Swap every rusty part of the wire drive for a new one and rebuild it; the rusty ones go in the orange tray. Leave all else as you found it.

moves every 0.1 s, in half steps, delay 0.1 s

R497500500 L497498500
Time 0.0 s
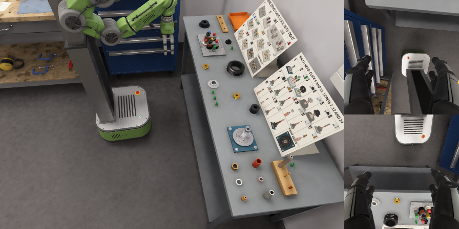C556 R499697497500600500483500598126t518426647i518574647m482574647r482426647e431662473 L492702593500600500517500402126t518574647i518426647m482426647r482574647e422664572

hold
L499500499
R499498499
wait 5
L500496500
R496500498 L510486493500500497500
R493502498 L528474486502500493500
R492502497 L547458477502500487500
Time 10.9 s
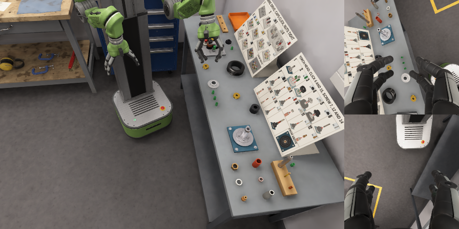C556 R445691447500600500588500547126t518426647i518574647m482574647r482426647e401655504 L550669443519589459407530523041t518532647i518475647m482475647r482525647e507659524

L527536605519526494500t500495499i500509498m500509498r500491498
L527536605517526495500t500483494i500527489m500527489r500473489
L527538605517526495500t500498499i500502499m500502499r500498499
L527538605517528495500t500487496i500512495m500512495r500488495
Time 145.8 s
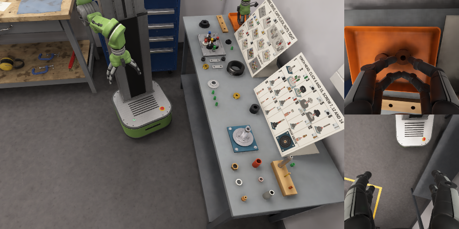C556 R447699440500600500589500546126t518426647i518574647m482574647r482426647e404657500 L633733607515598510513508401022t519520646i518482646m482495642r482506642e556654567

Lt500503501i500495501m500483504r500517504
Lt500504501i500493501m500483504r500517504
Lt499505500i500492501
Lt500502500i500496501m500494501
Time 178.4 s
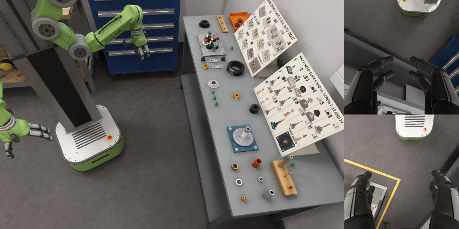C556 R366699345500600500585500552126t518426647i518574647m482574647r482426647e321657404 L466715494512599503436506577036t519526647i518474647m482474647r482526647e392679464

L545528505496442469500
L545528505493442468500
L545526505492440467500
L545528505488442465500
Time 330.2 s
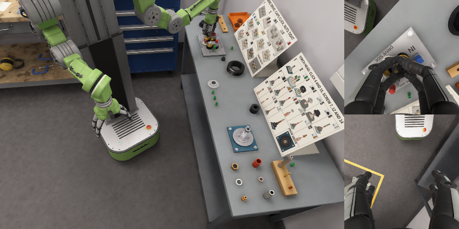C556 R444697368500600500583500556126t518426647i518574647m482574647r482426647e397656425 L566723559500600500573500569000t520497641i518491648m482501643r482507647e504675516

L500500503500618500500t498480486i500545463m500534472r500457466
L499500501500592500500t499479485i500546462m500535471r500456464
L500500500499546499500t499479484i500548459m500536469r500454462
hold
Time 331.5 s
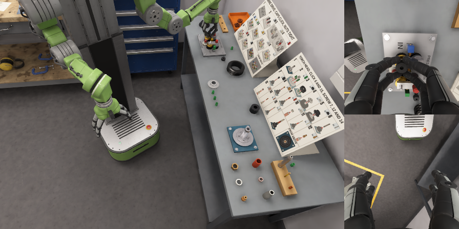C556 R444697369500600500583500556126t518426647i518574647m482574647r482426647e397656425 L566723559500600500599500512008t519512646i518488646m482490646r482512646e505676516

L496476498
L497460497500494500500t499503500i500496500m500496500r500504500
L502444493500482500500e510484502
L508444482500460500500e514484501
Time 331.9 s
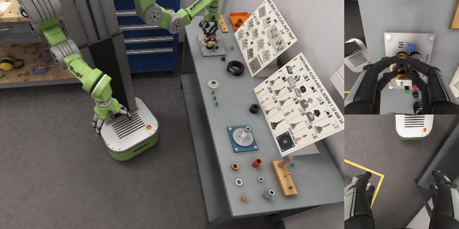C556 R444697369500600500583500556126t518426647i518574647m482574647r482426647e397656425 L566718559500600500599500515016t519516647i518484647m482484647r482516647e505674516

L516460470500432500500
L519478461500416500500
L518490457499410501500
L518492457497408500500
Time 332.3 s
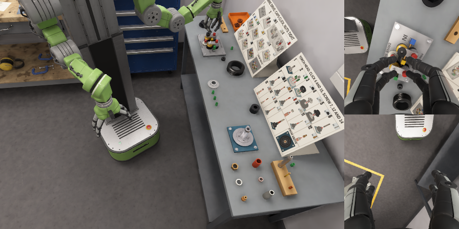C556 R444697369500600500583500556126t518426647i518574647m482574647r482426647e397656425 L569711553500600501584500554020t518518647i518482647m482482647r482518647e507671514

L519494459499408499500
L518496460500406500500
L518498460500408500500
L518500460499408499500
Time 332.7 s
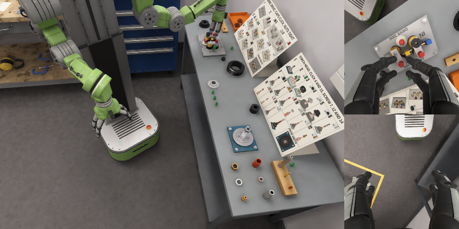C556 R444697369500600500583500556126t518426647i518574647m482574647r482426647e397656425 L574710544500600500531500595020t518518647i518482647m482482647r482518647e508668510

L518504460499408499500
L516506461500408500500
L518508463500408500500
L518510463499408499500
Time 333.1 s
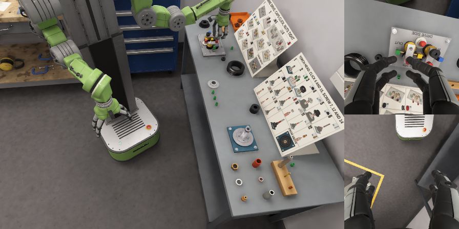C556 R444697369500600500583500556126t518426647i518574647m482574647r482426647e397656425 L578711536500600501465499594020t518518647i518482647m482482647r482518647e508664507

L516512464499408499500
L516514464499408499500e508496488
L515516463499410499500e508500488
L515516463500408500500
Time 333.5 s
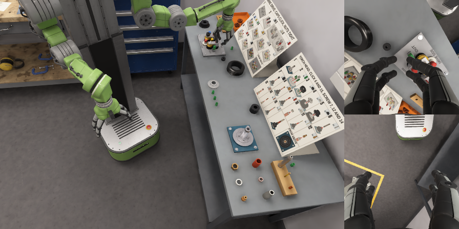C556 R444697369500600500583500556126t518426647i518574647m482574647r482426647e397656425 L582714528500600500414500551020t518518647i518482647m482482647r482518647e510662504

L516518464500408500500
L516520464499410499500
L515522465499412499500
L511530471500426500500
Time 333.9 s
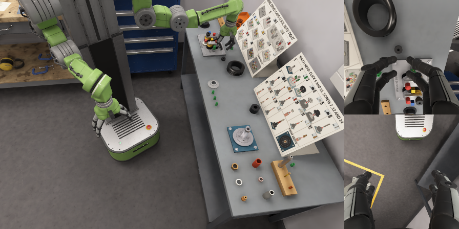C556 R444697369500600500583500556126t518426647i518574647m482574647r482426647e397656425 L586718520500600500401500486020t518518647i518482647m482482647r482518647e512661502

L507540481501448499500
L503540489500470497500
L499532496
L497516500
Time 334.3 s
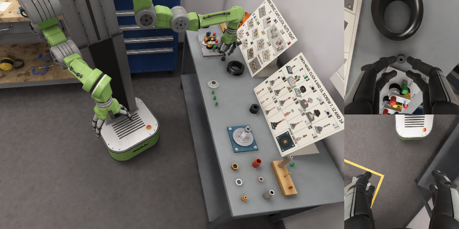C556 R444697369500600500583500556126t518426647i518574647m482574647r482426647e397656425 L589726515500600500415500448020t518518647i518482647m482482647r482518647e513661500

L497506503
L499500501500500500500
hold
hold
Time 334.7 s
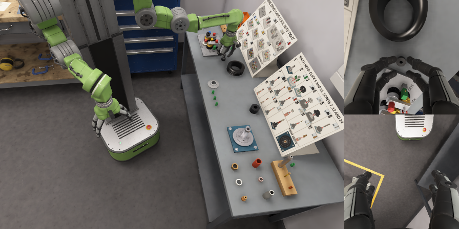C556 R444697369500600500583500556126t518426647i518574647m482574647r482426647e397656425 L589729515500600500415500447020t518518647i518482647m482482647r482518647e513662500

hold
L497510503
L497522503
L497526503
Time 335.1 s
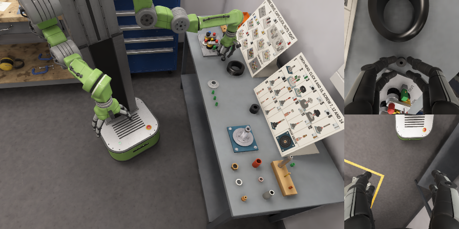C556 R444697369500600500583500556126t518426647i518574647m482574647r482426647e397656425 L589730515500600500415500447020t518518647i518482647m482482647r482518647e513662500

L499524501
L496522501501500499500
L497516500
hold
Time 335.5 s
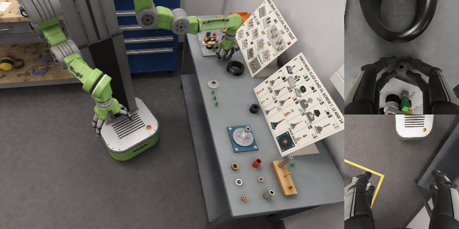C556 R444697369500600500583500556126t518426647i518574647m482574647r482426647e397656425 L589736515500600500415500447020t518518647i518482647m482482647r482518647e513664500

hold
hold
Lt500494500i500505500m500505500r500494500
hold
L497500500t500494500i500505500m500505500r500494500
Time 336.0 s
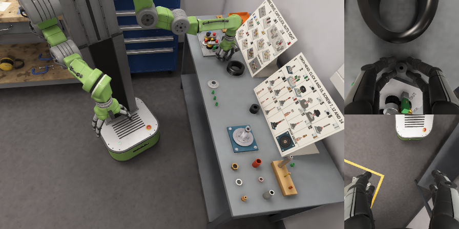C556 R444697369500600500583500556126t518426647i518574647m482574647r482426647e397656425 L589736515500600500415500447018t518517647i518482647m482482647r482517647e513665500

Lt500494500i500505500m500505500r500494500
Lt500495500i500505500m500505500r500494500
Lt500494500i500505500m500505500r500494500
Li500506500m500505500r500494500
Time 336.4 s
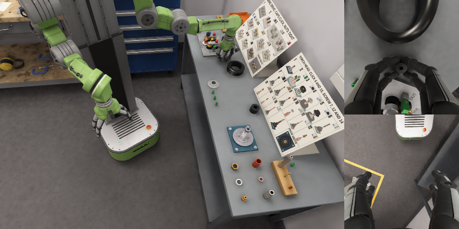C556 R444697369500600500583500556126t518426647i518574647m482574647r482426647e397656425 L589736515500600500415500447004t518508647i518489647m482489647r482510647e513665500

Li500506500m500505500
Lt500497498i500504498m500504498r500495498
Lt500492497i500509496m500510496r500490496
Lt500490495i500513493m500513493r500486493
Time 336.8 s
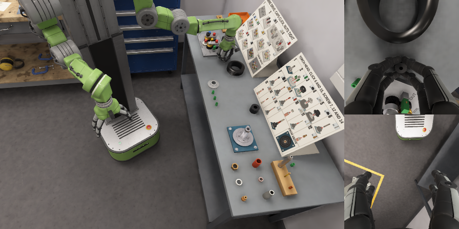C556 R444697369500600500583500556126t518426647i518574647m482574647r482426647e397656425 L589736515500600500415500447000t518506647i518492648m482492647r482506648e513665500

Lt500489495i500515493m500515493r500485492
Lm500512494
Lr500489494
Li500511495
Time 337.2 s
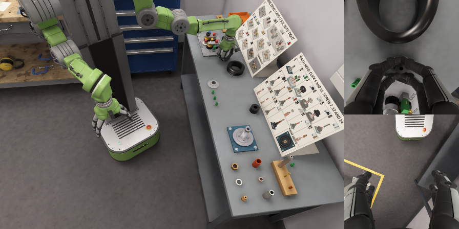C556 R444697369500600500583500556126t518426647i518574647m482574647r482426647e397656425 L589736515500600500415500447000t519502646i518496645m482496645r482502645e513665500

hold
Lt500494498i500509496m500508497r500491496
L499494501t500496498i500507497m500507498r500492497
L499486501m500506498r500493497
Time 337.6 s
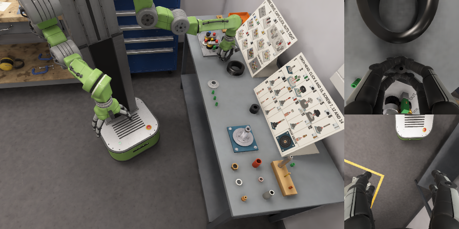C556 R444697369500600500583500556126t518426647i518574647m482574647r482426647e397656425 L589736515500600500415500447000t519502646i518496646m482496645r482502645e513665500

L497472500t499498499i500504498m500504499r500496498
L497454500t499497499i500505498m500504498r500495498
L494438505500492500500m500505498
L489430512500476500500
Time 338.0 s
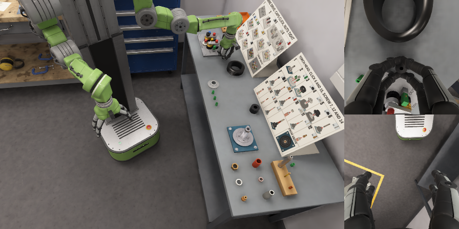C556 R444697369500600500583500556126t518426647i518574647m482574647r482426647e397656425 L589731515500600500415501447000t519502646i518496646m482496646r482502646e513663500

L479440522499452501500m500504498e488484508
L471458534499426501500
L467474541499410501500
L465480542500406500500m500505498
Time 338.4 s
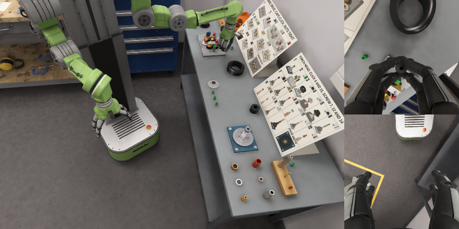C556 R444697369500600500583500556126t518426647i518574647m482574647r482426647e397656425 L585719520501600500437501422000t519502646i518496646m482496646r482502646e510659501

L465484542500406500500
L465484542500406500500
L465484542500406500500
L465484542499406501500
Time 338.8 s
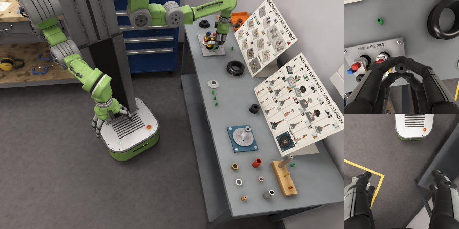C556 R444697369500600500583500556126t518426647i518574647m482574647r482426647e397656425 L577715530501600500510500401000t519502646i518496646m482496646r482502646e504655504

L466486544499408501500
L465488542500408500500e484490509
L470500535500420500500e485500508
L477516526500440500500
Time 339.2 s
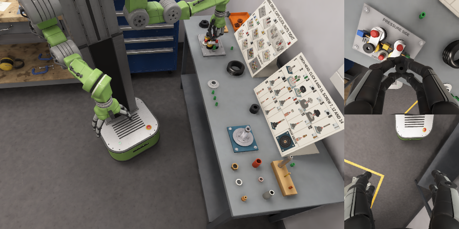C556 R444697369500600500583500556126t518426647i518574647m482574647r482426647e397656425 L571713538501600500570499429000t519502646i518496646m482496646r482502646e500653506

L485526516501464501500
L493526507
L499518501
hold
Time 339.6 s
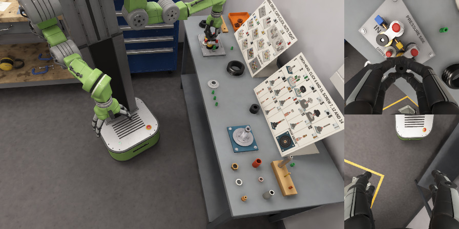C556 R444697369500600500583500556126t518426647i518574647m482574647r482426647e397656425 L568718541500600500584500446000t519502646i518496646m482496646r482502646e499654506

L497500500
hold
hold
Lt499498499i500504498m500503498r500496498
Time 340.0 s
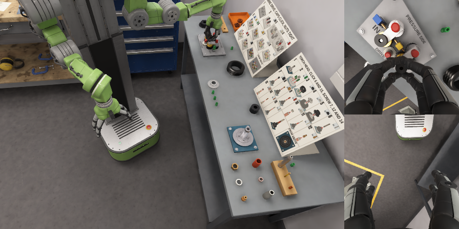C556 R444697369500600500583500556126t518426647i518574647m482574647r482426647e397656425 L568719541500600500584500446000t519502646i518496646m482496646r482503646e499655506

Lt499499499i500503499m500502499r500497498
hold
Lt499498499i500504498m500504499r500496498
Lt500496498i500506497m500505497r500494497
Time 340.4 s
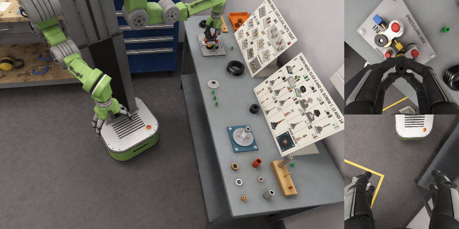C556 R444697369500600500583500556126t518426647i518574647m482574647r482426647e397656425 L568719541500600500584500446000t519503646i518496646m482496646r482503646e499655506

hold
hold
L497500500500496500500t499495498i500507497m500507497r500492496
L499504499500494500500i500508496m500508497r500491496
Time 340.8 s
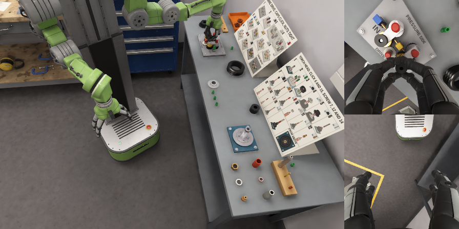C556 R444697369500600500583500556126t518426647i518574647m482574647r482426647e397656425 L568719541500600500584500446000t519502646i518496646m482496645r482502646e499655506

L500508500499494499500i500507497m500507498r500493497
L499510501t499497498i500506497m500505498r500494497
L497510500t499498499i500505498m500504498r500495498
L497508500500500500500
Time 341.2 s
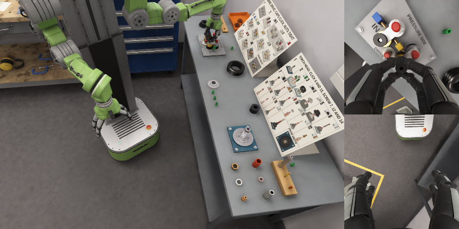C556 R444697369500600500583500556126t518426647i518574647m482574647r482426647e397656425 L569721541501600500586499449000t519502646i518496646m482496646r482502646e500655506

L497506500t499496498i500506497m500506497r500494497
hold
hold
L497500500500548500500t500494497i500509496m500508496r500491496
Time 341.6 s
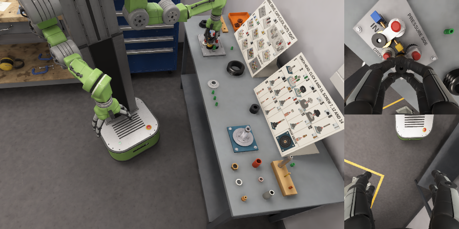C556 R444697369500600500583500556126t518426647i518574647m482574647r482426647e397656425 L569722541500600500586500449000t519502646i518496646m482496645r482502646e500656506

L496500498500598500500t500493497i500511495m500510495r500489495
L497500497500618500500t499492496i500513494m500512494r500486493
L496500498500620500500t499492496i500514493
L496500498500620500500t499488494i500519490m500516492r500481490
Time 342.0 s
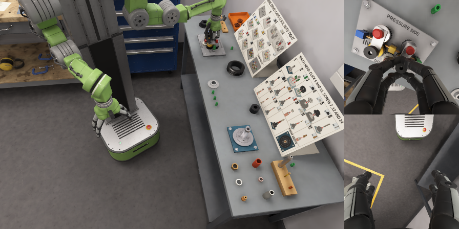C556 R444697369500600500583500556126t518426647i518574647m482574647r482426647e397656425 L569722541500600500546500411000t519502646i518495646m482496645r482503646e500657506

L496500498500620500500t499488494m500517491r500481489e500522500
L497500500500618500500
L497500500500618500500
L497500500499620499500t499495497i500513494m500510495r500489494
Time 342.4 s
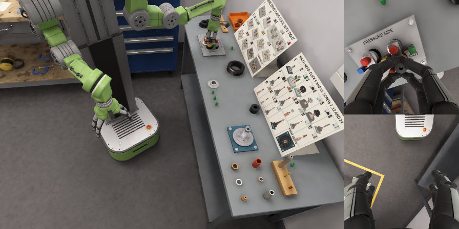C556 R444697369500600500583500556126t518426647i518574647m482574647r482426647e397656425 L568722541500600500461500408000t519501645i518494646m482497645r482503646e500661506

L497500500499620499500t499489494i500520489m500517491r500481489
L497500500500620500500
L497500500500620500500
Re500498500 L497500500500620500500e501522501
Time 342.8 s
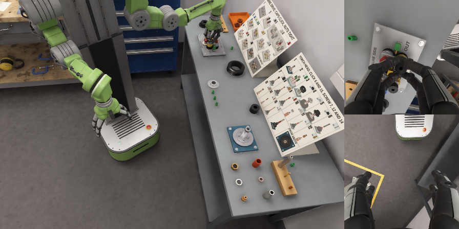C556 R444697369500600500583500556126t518426647i518574647m482574647r482426647e397656425 L568722541500600500404500471000t519500645i518494646m482497645r482503646e500664506

L497500500500620500500
L497500500501620499500
L496500498501620499500
L497500500500620500500
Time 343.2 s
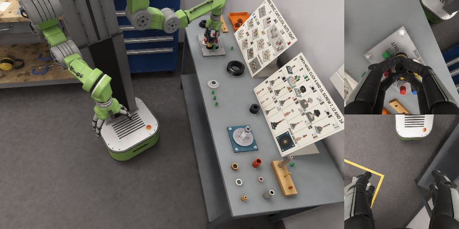C556 R444697369500600500583500556126t518426647i518574647m482574647r482426647e397656425 L568722542500600500417500555000t519500645i518494646m482497645r482504646e500668507

L497500500500620500500
L497500500500618500500
L496500498500618500500
L497500500500620500500r500479489
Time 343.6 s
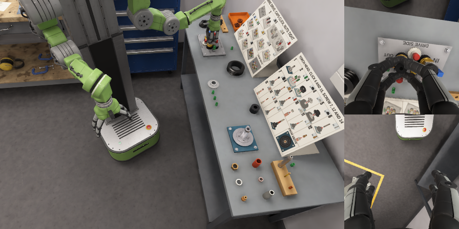C556 R444697369500600500583500556126t518426647i518574647m482574647r482426647e397656425 L569722542500600500489501599000t519500645i518494646m482498645r482504646e500671507

L497500500501620499500
L497500500501620499500
L497500500500620500500i500520490m500515492r500479489
L497500500500620500500t499495496i500513493m500509495r500485492
